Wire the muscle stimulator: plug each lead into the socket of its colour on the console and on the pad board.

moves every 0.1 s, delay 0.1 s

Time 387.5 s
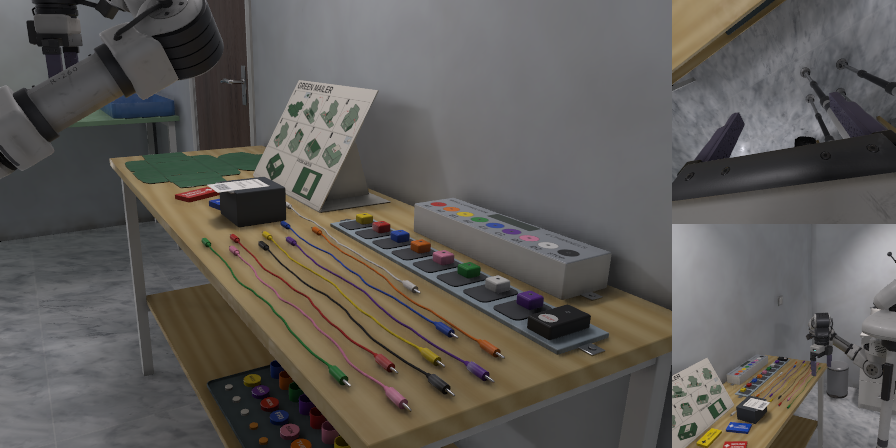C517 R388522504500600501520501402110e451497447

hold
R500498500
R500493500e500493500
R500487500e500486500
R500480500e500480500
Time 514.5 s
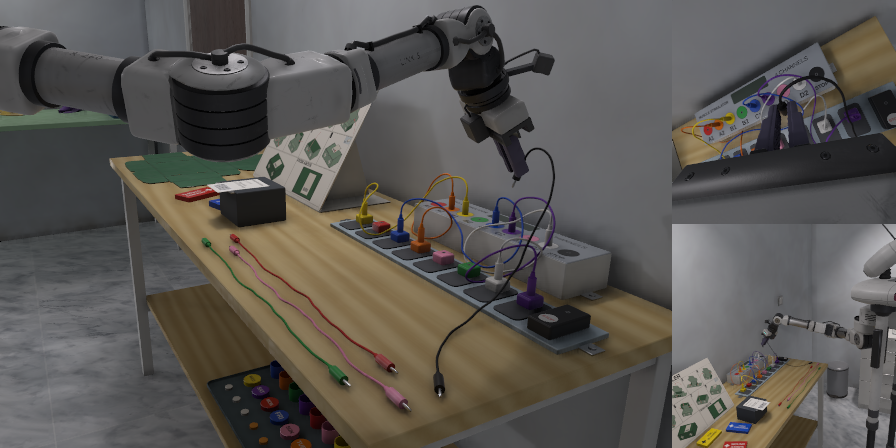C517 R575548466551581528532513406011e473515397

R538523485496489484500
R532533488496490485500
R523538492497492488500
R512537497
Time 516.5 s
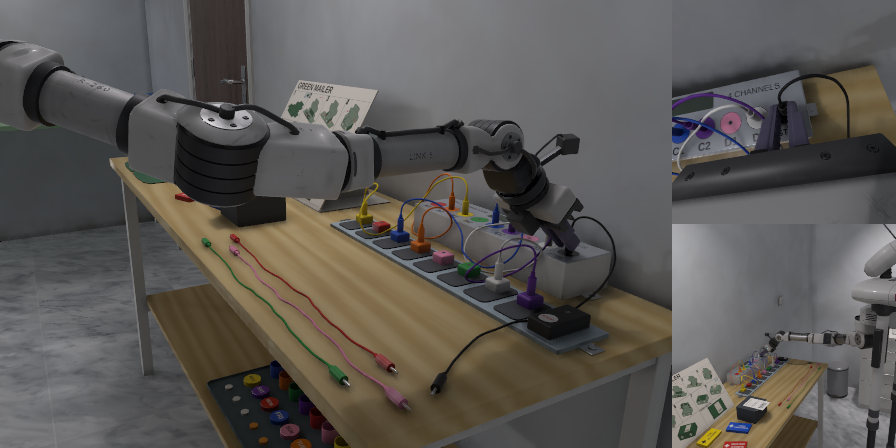C517 R590573460564570532547497412011e471528402

R499499500500500501500
R499498501
R499497501
hold
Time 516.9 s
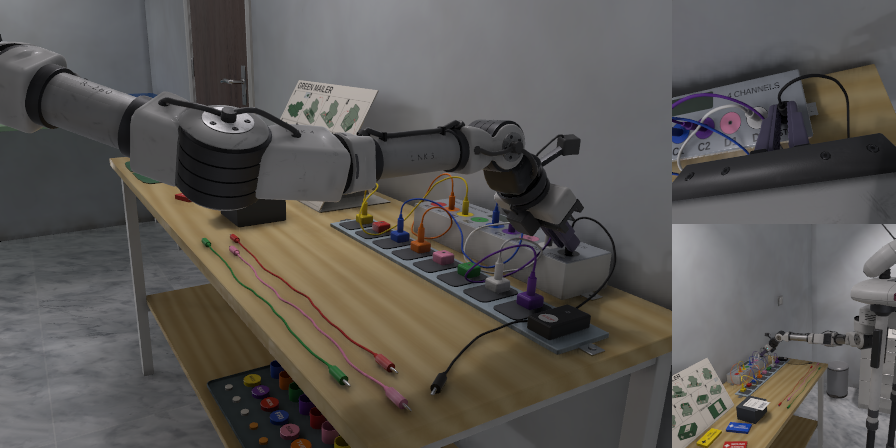C517 R590573460564570532547497412011e471528402

hold
R499497500501499500512
hold
R499497500500500500500
hold
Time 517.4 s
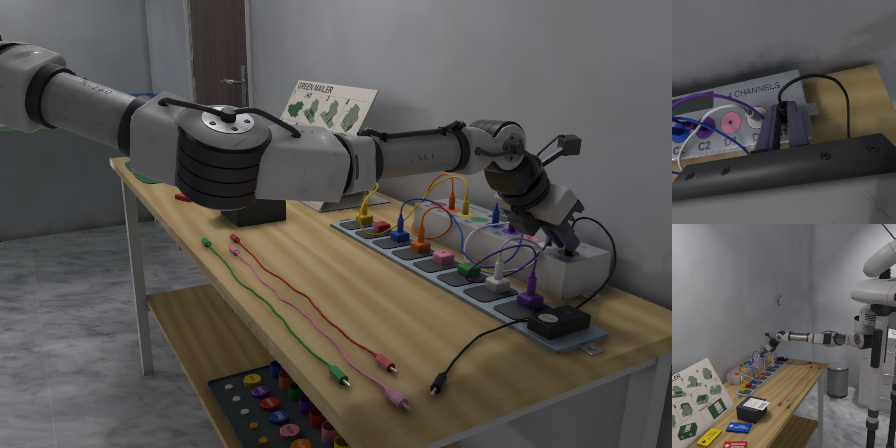C517 R590573460563570532547498412011e471528402

hold
hold
R498493499
R493478496499499501500
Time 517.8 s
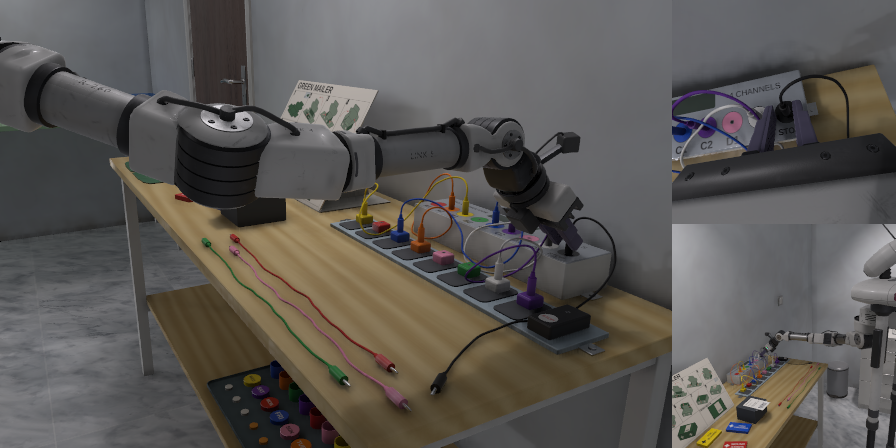C517 R589573460563570532547498412023e471528401

R488468492496498504500
R485468488491496509500e504472491
R482473485487494512500e507468497
R480478481485494513500e506469499
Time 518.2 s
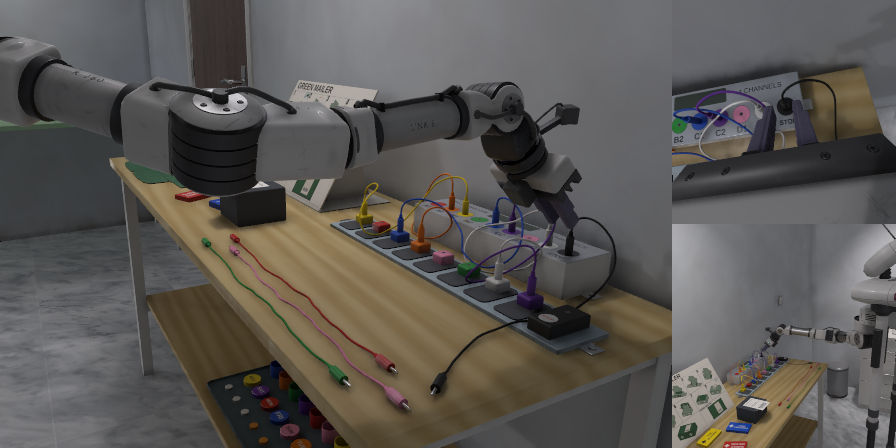C517 R584560457556578528551494414023e472518397

R478485478485494513500e503474498
R477490476486494513500
R477494474486494513500
R477497474486494513500
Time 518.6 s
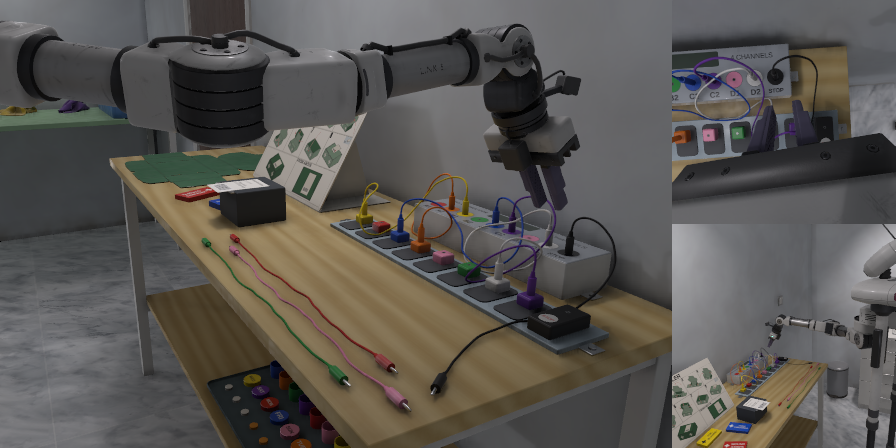C517 R576554449541590517559488420023e473511396

R477500474485493513500
R476503474486493514500
R477505474486494514500
R477507473485494513500
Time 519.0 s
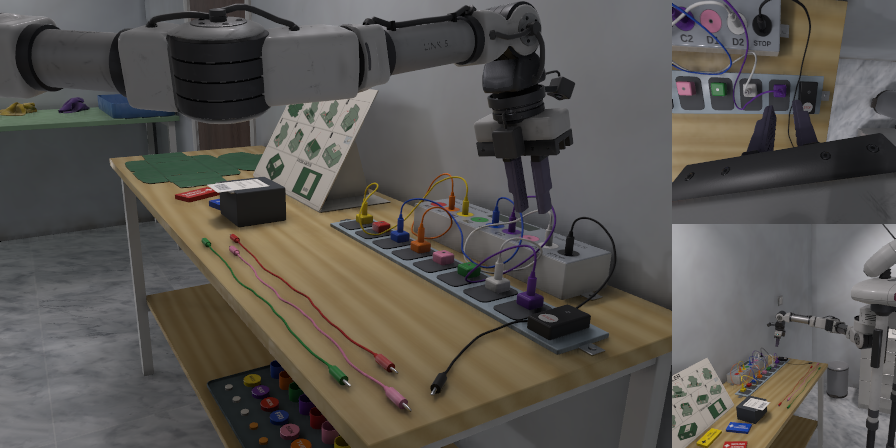C517 R566554438522597501569485429023e473506396

R477508474485494513500e501491502
R478509473486494513500
R479509474486494513500
R479511475486494513500
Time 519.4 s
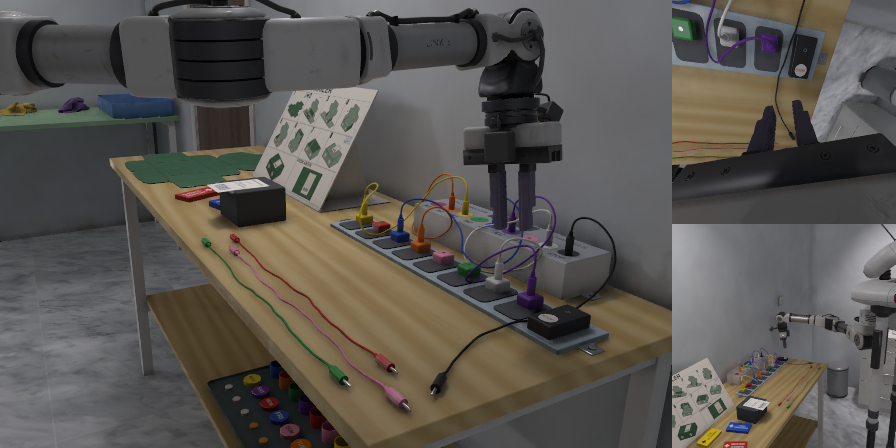C517 R555557426503598480578485440023e474503396

R478513475486494513500
R478515475486494513500
R479516476485494512500
R480517477485494512500e500504503
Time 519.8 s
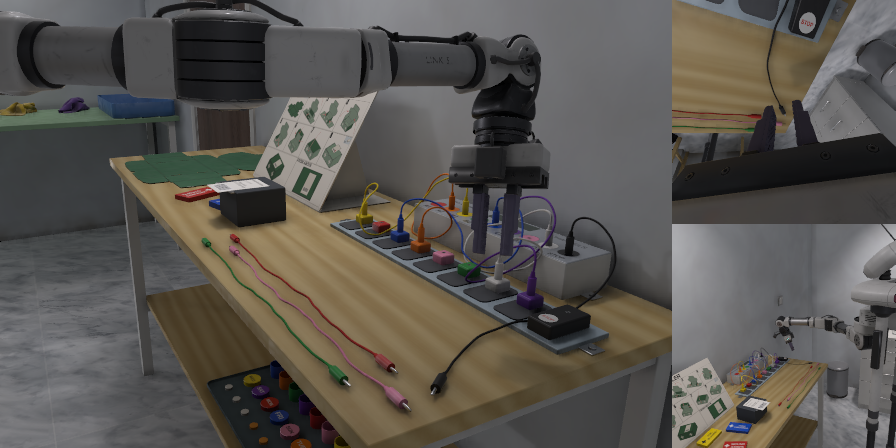C517 R547562417489592462585489448023e474504397

R481518478486494513500e502499507
R481521478486494513500e504498510
R483523480487495512500e502501510
R486522483490496509500
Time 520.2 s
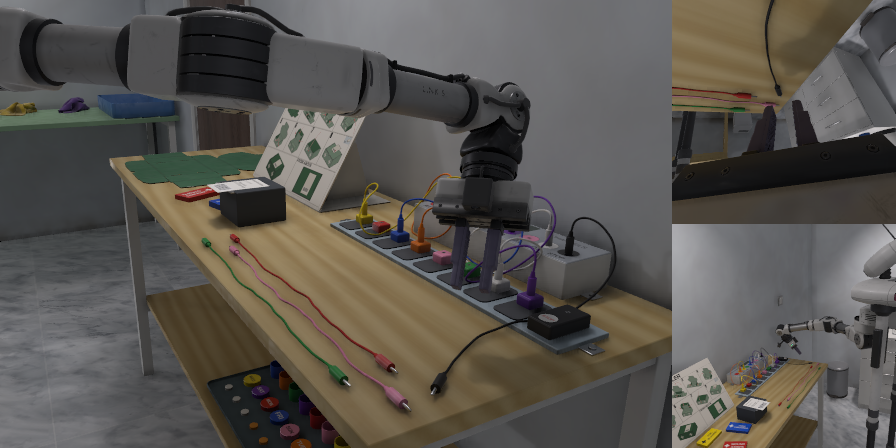C517 R539570407477579443591495458023e474505399

R490517489494497506500
R494509495
R498502499
hold
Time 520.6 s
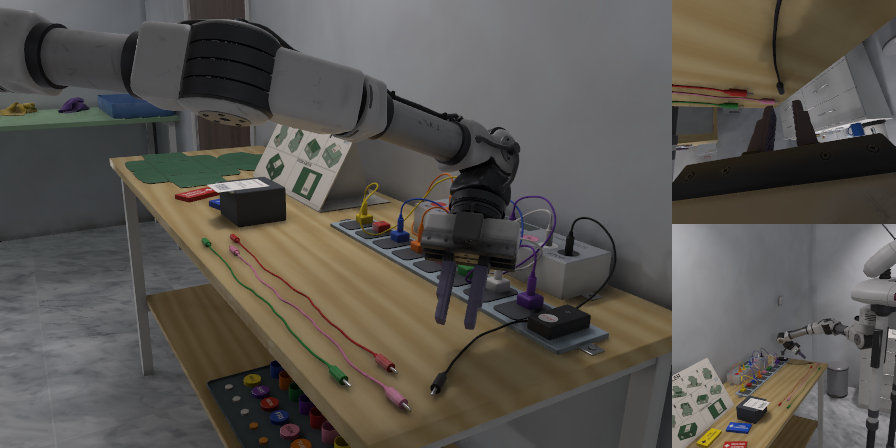C517 R535577402473570434593500462023e475507400

hold
R497509492500502500500
R492518484500503500500
R490523479500504500500
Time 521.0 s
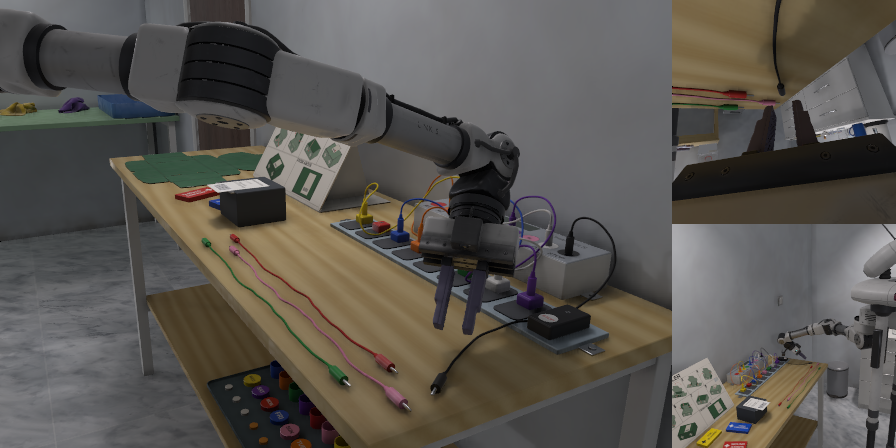C517 R534579400472570435592500460023e474508399

R491523481500504500500
R493521485500503500500
R495516490
R497509495
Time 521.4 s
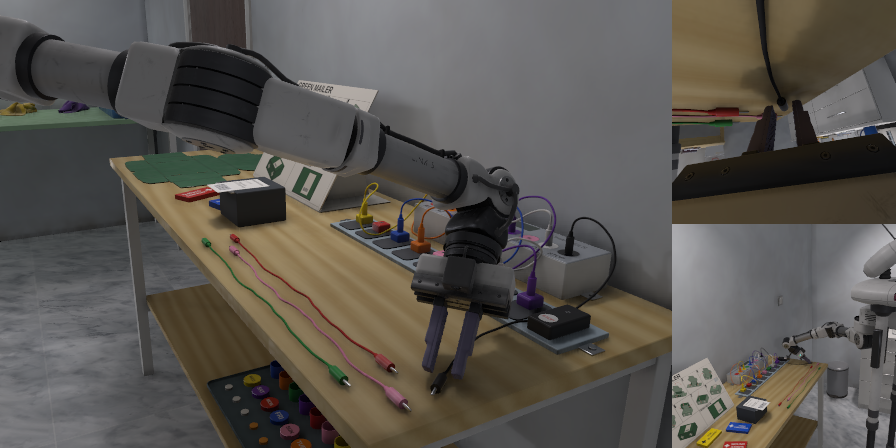C517 R530588393469570436590500456023e472513395

hold
hold
R500501500500500500477
hold
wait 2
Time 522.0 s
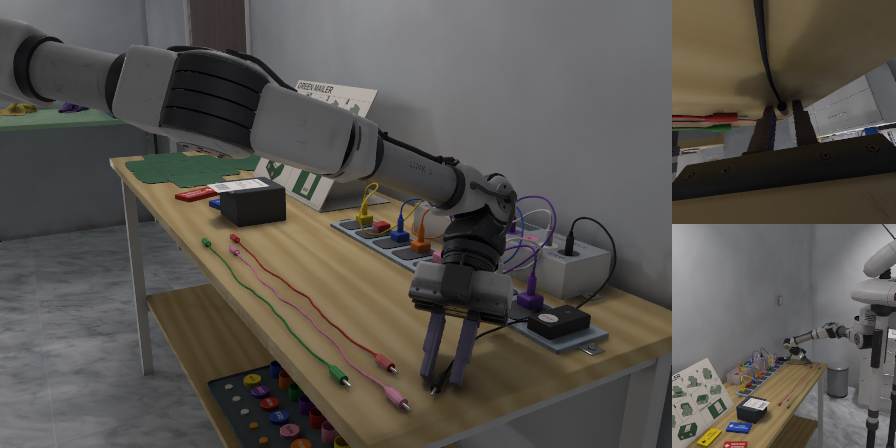C517 R530589392469570436590500456023e472514394

hold
hold
R500493500501501499500
R501477500503501498500e498482488
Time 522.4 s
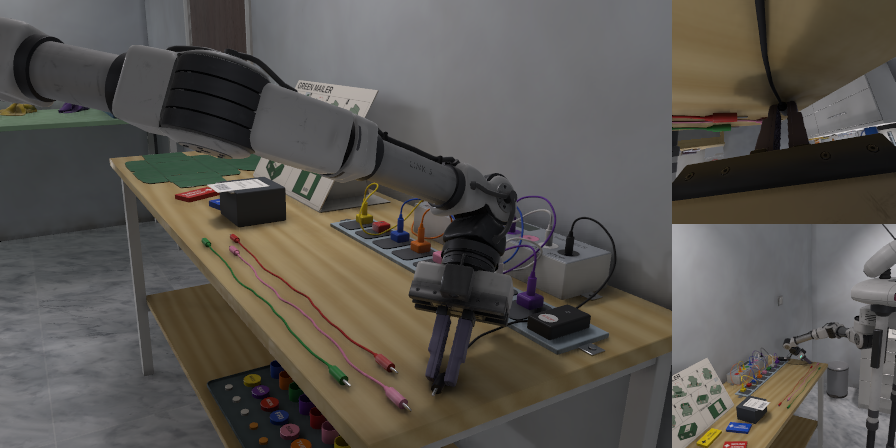C517 R530589393469571436590499456010e472514393

R503464501507503494500e494472478
R506461504511504490500e491472473
R510464506513506488500e490476475
R513467509514506487500
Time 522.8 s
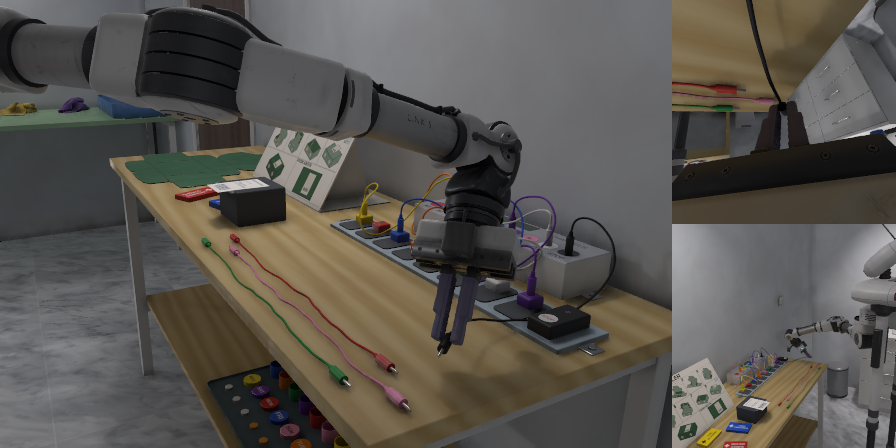C517 R532574394476582448587494451010e468503383

R517470512514506487500
R520473513514506487500
R522477515514506487500
R523481517514506486500
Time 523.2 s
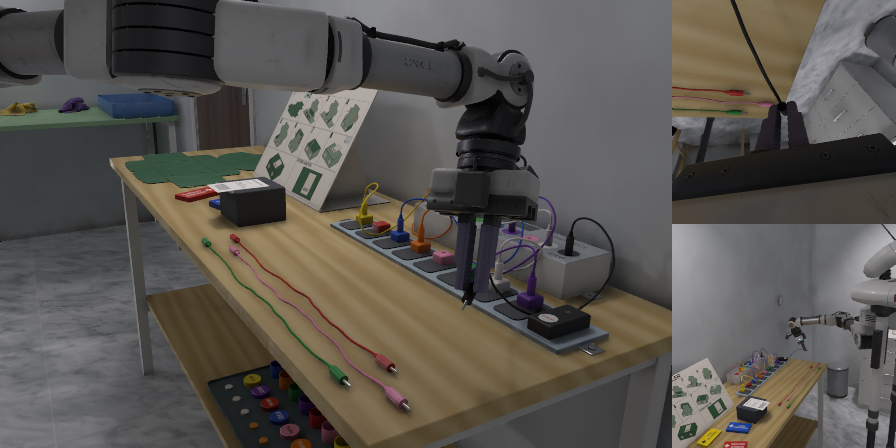C517 R539563398488593465582489443010e466499379

R524484517514506486500e496497493
R524487517515506486500e497500493
R525489517515506486500e496501493
R524492518514505486500
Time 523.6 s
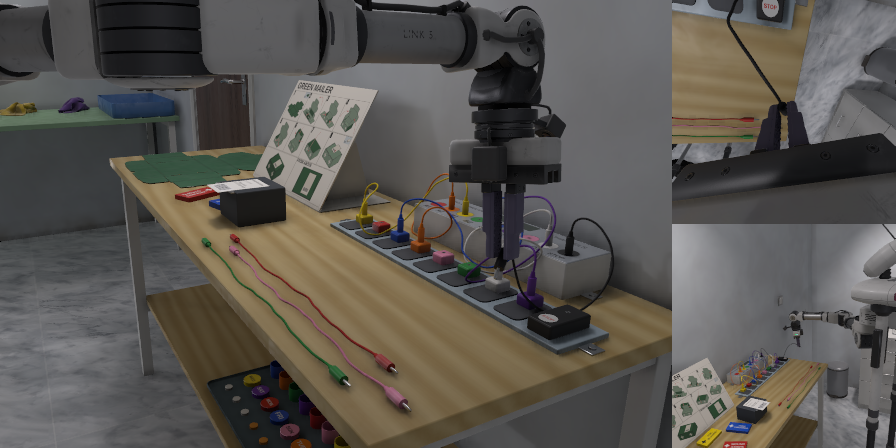C517 R550556406507599488573486433010e464498375

R524494518514505486500
R525495518514506486500
R525498517515506487500
R524500517515506487500
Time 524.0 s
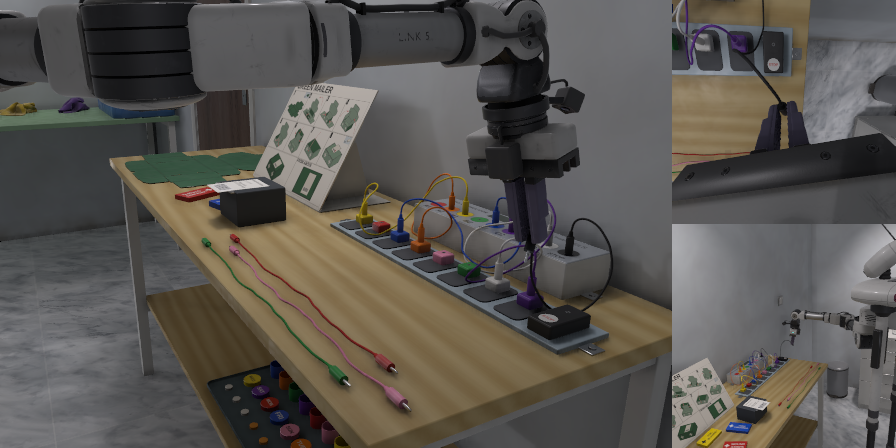C517 R561554414526596506564487424010e462503373

R523503517514506486500
R523506518514506486500e495518495
R522510517514506486500
R520514515514506486500
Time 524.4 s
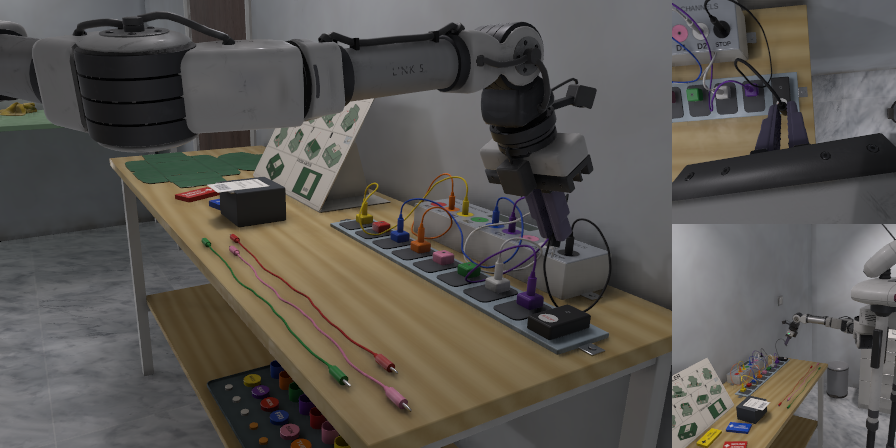C517 R570557421546586522555492417010e461511371

R517521512514505486500
R514528509514505487500
R510533507511504490500
R506534504
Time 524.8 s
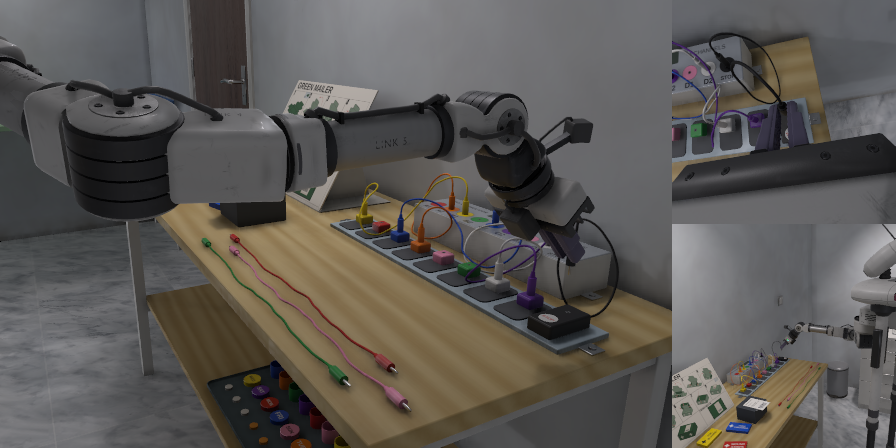C517 R576568425562572532548498412010e456526371

R502526501501501498500e498513504
R500513500
R500503499500500500500
hold
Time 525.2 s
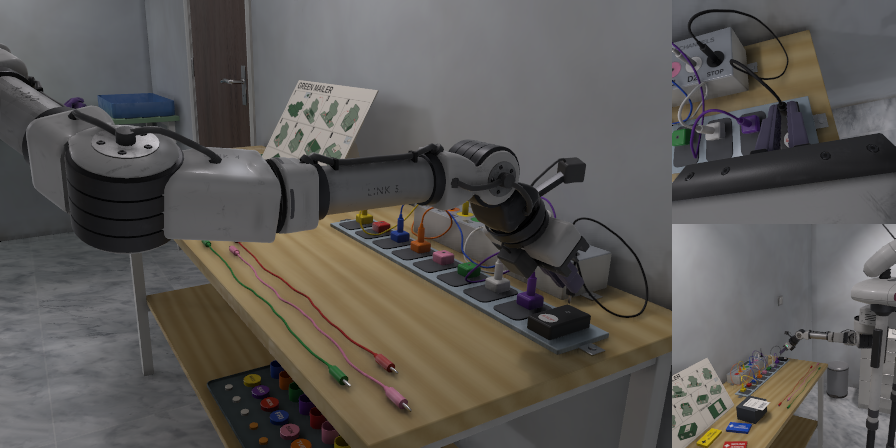C517 R577575425564570533547498412010e456529372

hold
hold
R500499500
hold
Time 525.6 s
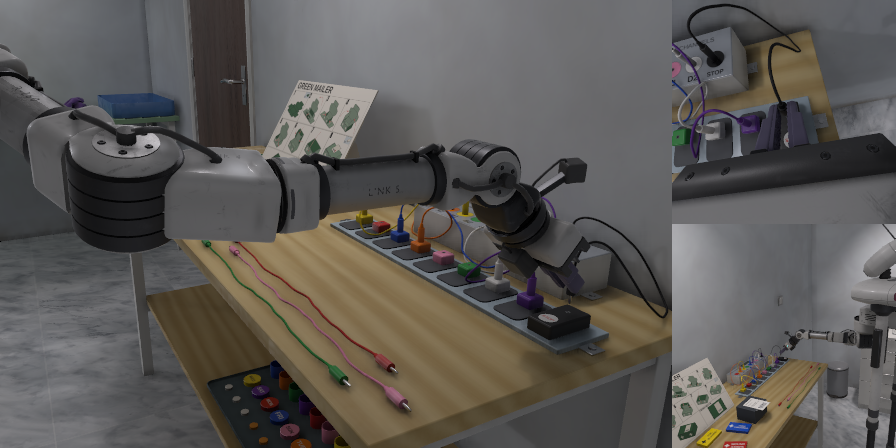C517 R577575425563570533547499412010e456529372

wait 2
R500505500
R499509500
R499511500
R500510500
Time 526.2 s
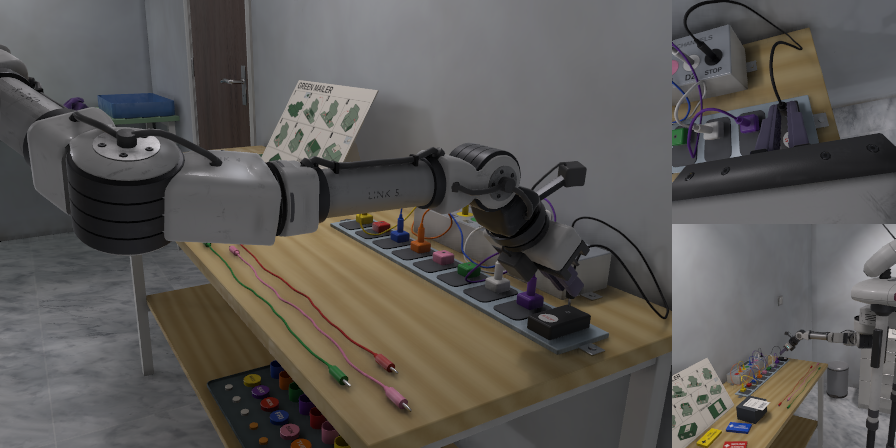C517 R577577425563570533548498412010e456531372

R500512501500500501500
R500514500
R500517500499500502500
R500519500498500503500
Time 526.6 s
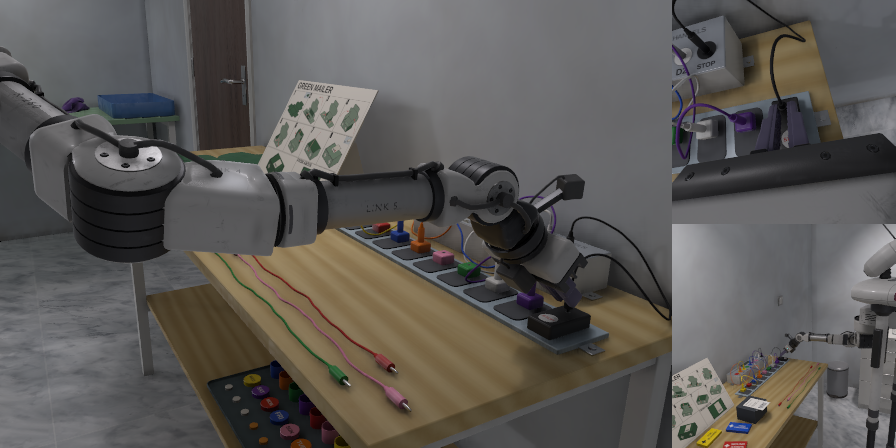C517 R577580425563570533547499412010e456532373

R500518500
R500513500
R500506500499500502500
R500499500500500501500e500495497
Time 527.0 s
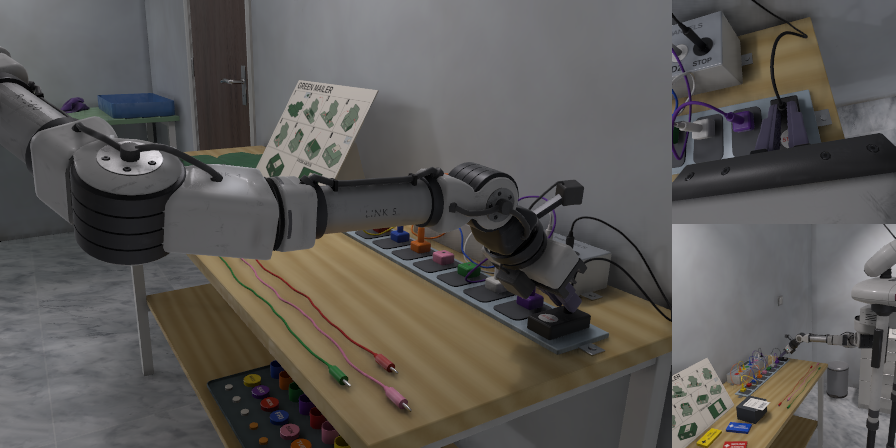C517 R577581425563570533548498412010e456533374

R500498500
hold
hold
R500498500500500499512
